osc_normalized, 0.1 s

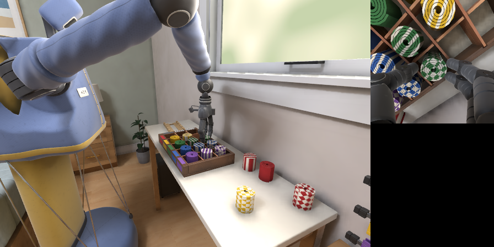R 730 -81 75, 0 0 -100, 49 87 0, 55, tips 0 -40 176, 15 38 178, -15 38 178. Base. Camera 530 -929 434, 11 94 -31, 99 -12 -3

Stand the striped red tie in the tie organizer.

[-0.002, 0.000, 0.026, 0.000, 0.000, 0.000, 0.25, 0.000, 0.000, 0.000, 0.000, 0.000, 0.000, 0.000, 0.000, 0.000, 0.000, 0.000, 0.000]
